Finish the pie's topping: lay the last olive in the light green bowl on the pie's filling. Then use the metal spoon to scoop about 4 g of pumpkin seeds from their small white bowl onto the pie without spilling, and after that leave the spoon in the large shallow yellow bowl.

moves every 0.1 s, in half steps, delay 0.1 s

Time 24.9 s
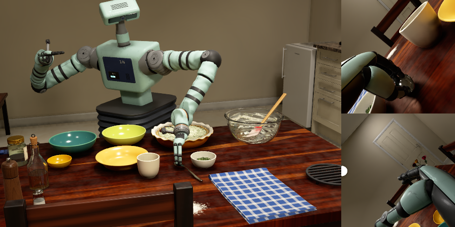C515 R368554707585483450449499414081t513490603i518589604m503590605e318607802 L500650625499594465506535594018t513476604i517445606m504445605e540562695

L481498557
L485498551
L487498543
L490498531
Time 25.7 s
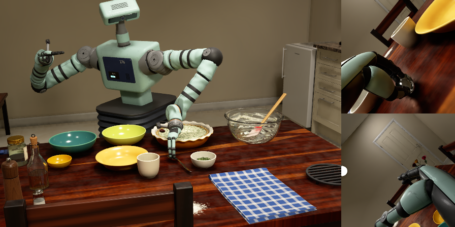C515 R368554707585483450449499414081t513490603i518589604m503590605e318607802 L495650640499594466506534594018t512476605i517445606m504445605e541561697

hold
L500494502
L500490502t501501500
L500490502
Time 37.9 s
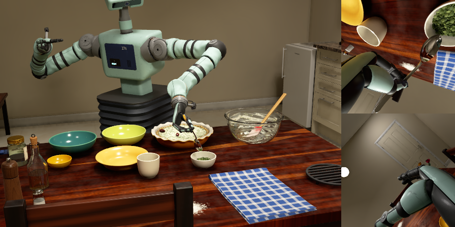C515 R368540707585483450449499414081t513490603i518589604m503590605e319588807 L513615612557522421571438534000t514465604i518456606m505456605e546556702

L500530504494506502500
L500526504496504502500
L498524504
L498522502
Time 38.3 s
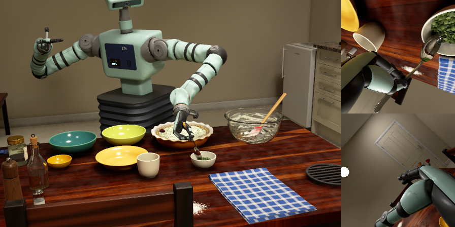C515 R368540707585483450449499414081t513490603i518589604m503590605e319588806 L513623613554520418573441534000t514465604i518456606m505456605e547562703

L498518500502500498500
L498514500506500494500
L496510500508500492500
L496508500509500489500
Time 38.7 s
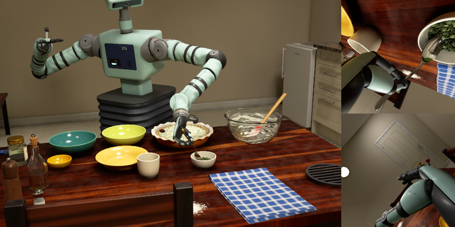C515 R368540707585483450449499414081t513490603i518589604m503590605e319588806 L513628612554520419571438532000t513465604i518456606m505456605e545566702

L494506498513500485500
L494508496515500481500
L494512496517500479500
L494516498521500477500
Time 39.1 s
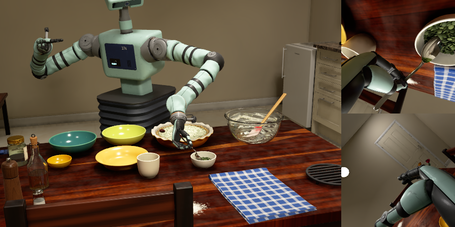C515 R368540707585483450449499414081t513490603i518589604m503590605e319589806 L511630611557521421563426525000t513465604i518456606m505456605e542567698

L494518498521500477500
L496516498521498477500
L496518500521498477500t502470483m499511493
L496518502521500475500
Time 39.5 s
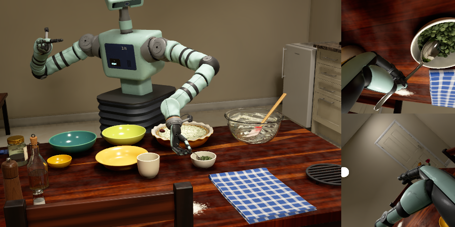C515 R368540707585483450449499414081t513490603i518589604m503590605e319589806 L511635610561523425548413512000t513465604i518456606m505456605e535572693

L498516502521500475500
L500516502521500477500
L500512504521500477500
L500508504521500477500
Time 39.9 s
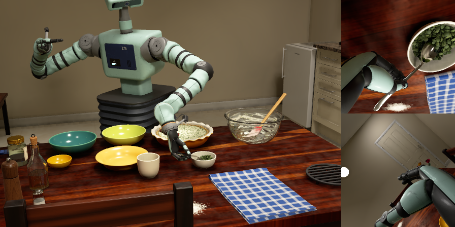C515 R368540707585483450449499414081t513490603i518589604m503590605e319589807 L510640610565523428531405497000t513465604i518456606m505456605e528576689

L500502502519498477500
L498498502519498477500
L496496500519500479500
L494498498519500479500
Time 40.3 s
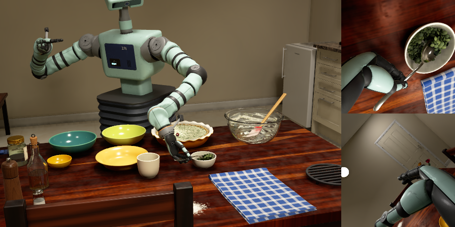C515 R368540707585483450449499414081t513490603i518589604m503590605e319589807 L510641610570522432513402482000t513465604i518456606m505456605e521579686

L494496498517500479500
L494494498517500479500
L496494498515500481500
L496492500511500483500
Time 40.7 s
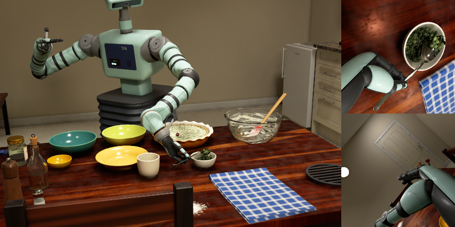C515 R368540707585483450449499414081t513490603i518589604m503590605e319589807 L509641609573520434498405469000t513465604i518456606m505456605e512582683

L496482500509500487500
L496474500508498492500
L496468500506498494500
L498466500504500494500
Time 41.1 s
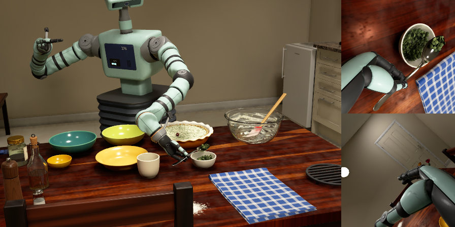C515 R368540707585483450449499414081t513490603i518589604m503590605e319589807 L509637609575518436490408462000t513465604i518456606m505456605e509581682

L498472500502500496500
L498482502502500498500
L500488502
hold
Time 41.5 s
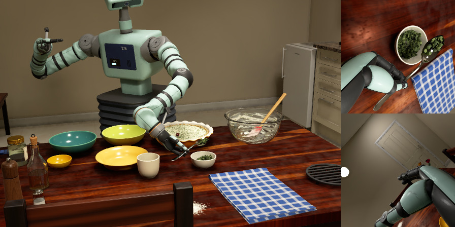C515 R368540707585483450449499414081t513490603i518589604m503590605e319589807 L508633608575517436487409460000t513465604i518456606m505456605e509580681

hold
hold
hold
hold
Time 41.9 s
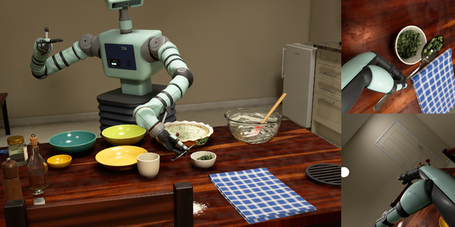C515 R368540707585483450449499414081t513490603i518589604m503590605e319589807 L508633608575517436487409460000t513465604i518456606m505456605e509580681

hold
hold
L498496506500498500500
L499496512500496500500
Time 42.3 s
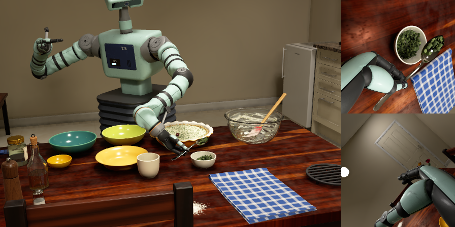C515 R368540707585483450449499414081t513490603i518589604m503590605e319589807 L508633609576517437488409460000t513465604i518456606m505456605e509580681

L499494518500494500500
L499492524498490500500
L498492530498486502500t503470484
L498492536500484502500e504494500
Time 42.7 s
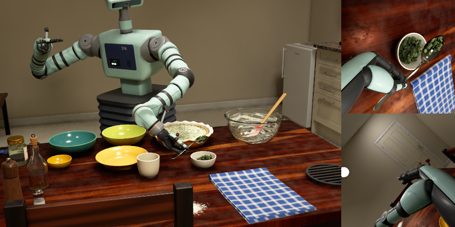C515 R368540707585483450449499414081t513490603i518589604m503590605e319589807 L508632614580517442491409460000t513465604i518456606m505456605e511580682

L496490542500480502500e506492500
L497490548498476502500
L497490554498474504500
L499488558498474504500
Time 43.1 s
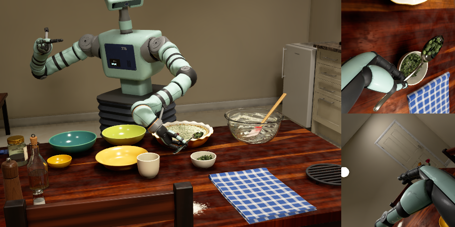C515 R368540707585483450449499414081t513490603i518589604m503590605e319589806 L507631624588519456500408460000t514465605i518456606m505456605e514578682

L502488560498472502500
L502488562498472502500
L500490562496472502500
L502490562496472502500
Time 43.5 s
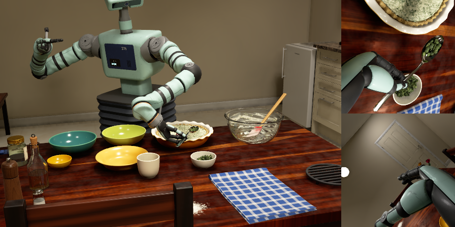C515 R368540708585483450449499414081t513490603i518589604m503590605e319589806 L508629638594520473509407464000t514465605i518456606m505456605e519574683

L502490560498472502500
L501490556498474502500
L503492550498478502500
L503492546500480502500
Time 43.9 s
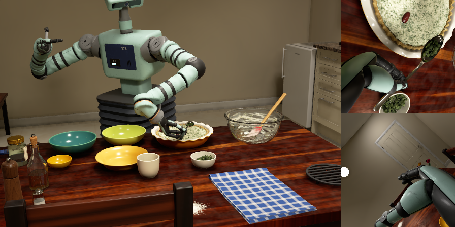C515 R368540707585483450449499414081t513490603i518589604m503590605e319589806 L508628651597521490517407468000t514465605i518456606m505456605e523568684

L503492544500480502500
L502492542498482500500
L502492540496484500500
L502492536496484502500
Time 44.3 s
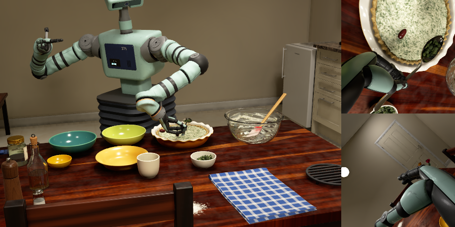C515 R368540707585483450449499414081t513490603i518589604m503590605e319589806 L509627660598522502521406473000t514465605i518456606m505456605e526564685

L506492526492484502500
L507492516486486503500
L507490510482488505500
L508488508478488505500
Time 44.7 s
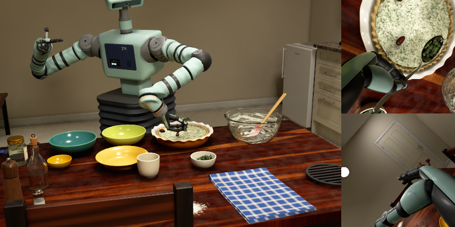C515 R368540707585483450449499414081t513490603i518589604m503590605e319589806 L510626664596525510526405484000t514465605i518456606m505456605e530561687

L511490509474486506500
L511490511472484506500
L513490511470484504500
L513490511470484504500
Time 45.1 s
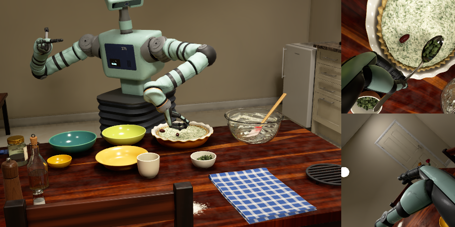C515 R368540707585483450449499414081t513490603i518589604m503590605e319589806 L512625666594531515530405508000t514465605i518456606m505456605e535556691

L513490509470484502500
L515492511468484500500
L513490511468486500500
L511486511470486498500
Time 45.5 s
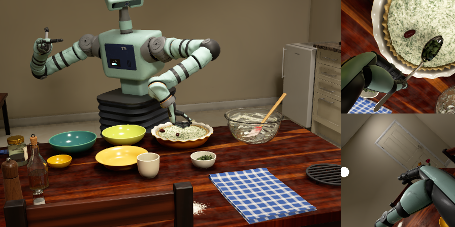C515 R368540707585483450449499414081t513490603i518589604m503590605e319589806 L515623668592536517529411535000t514465605i518456606m505456605e539550695

L511482513470486496500
L511482513468486496500
L509482512468486494500
L509480512469488492500
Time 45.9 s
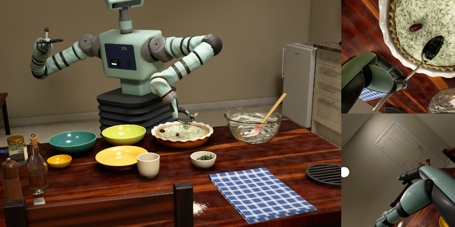C515 R368540708585483450449499414081t513490603i518589604m503590605e319589806 L517620670591537518521422559000t514465605i518456606m505456605e541547698

L505478512471488492500
L503478512473488492500
L503482512475490489500
L503484510479492489500
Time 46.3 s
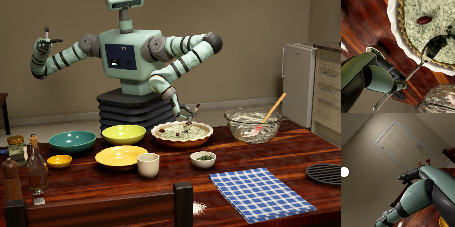C515 R368540707585483450449499414081t513490603i518589604m503590605e319589806 L518616673592535518510435575000t514465605i518456606m505456605e541546698

L500484508481492491500
L498486508484492493500
L498488508488494493500
L500490506490496493500
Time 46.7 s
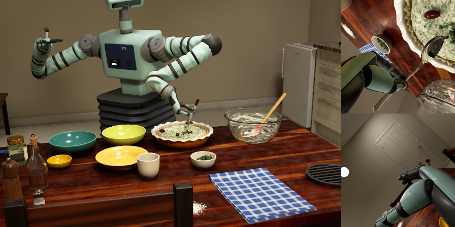C515 R368540707585483450449499414081t513490603i518589604m503590605e319589806 L518613674593532519502445583000t514465605i518456606m505456605e540547697

L500492504492496494500
L498494504494498496500
hold
L500496502
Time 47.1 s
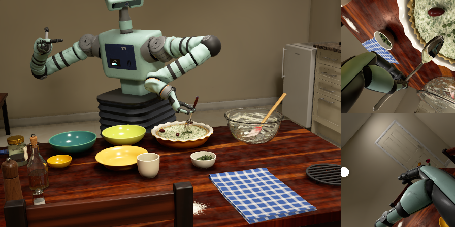C515 R368540707585483450449499414081t513490603i518589604m503590605e319589806 L518613674593530519499449586000t514465605i518456606m505456605e540548696

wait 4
L500498502
hold
hold
L496478498500494504500
L487460491501488512500
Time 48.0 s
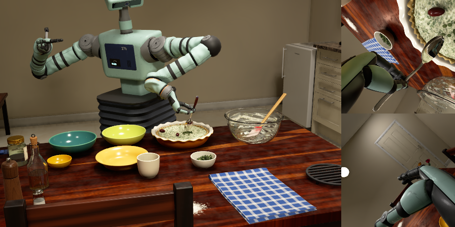C515 R368540707585483450449499414081t513490603i518589604m503590605e319589806 L517611674593532521499448586000t514465605i518456606m505456605e540547696

L471458478503480520500
L454466465504474528500
L437480452504470532500
L427494444502470534500
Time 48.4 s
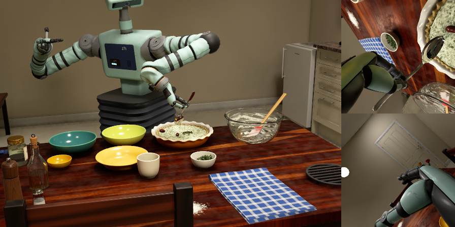C515 R368540708585483450449499414081t513490603i518589604m503590605e319589806 L507605667579548538493445583000t514465605i518456606m505456605e536545693

L424508442500472532500
L424516442500474528500
L427524444498476526500
L427530446496476526500e448552467
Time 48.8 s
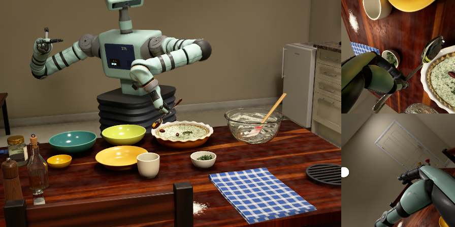C515 R368540707585483450449499414081t513490603i518589604m503590605e319589806 L489609654557563553488442581000t514465605i518456606m505456605e526553685

L429534448496476526500
L431538450496476526500
L433542450494474526500
L437548454494474528500
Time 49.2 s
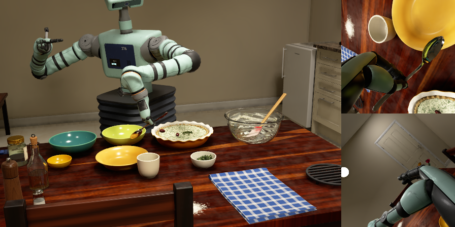C515 R368540707585483450449499414081t513490603i518589604m503590605e319589806 L472618642531573561484441579000t514465605i518456606m505456605e514563679

L444552459492470531500
L454554465488468533500
L475552479490474527500
L490546493491480521500
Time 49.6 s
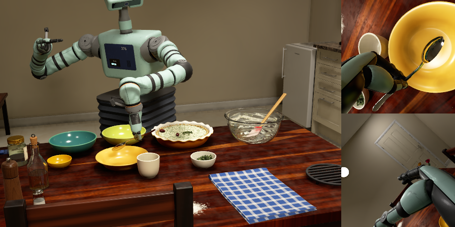C515 R368540707585483450449499414081t513490603i518589604m503590605e319589806 L461631634501579561479440578000t514465605i518456606m505456605e508573679

L498542498493488512500
L500540502
L500534502
L502526502
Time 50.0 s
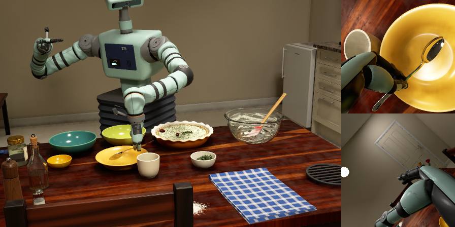C515 R368540708585483450449499414081t513490603i518589604m503590605e319589806 L460640633493581559479441578000t514465605i518456606m505456605e509578680

L500518504
L500512504
L502506502
hold
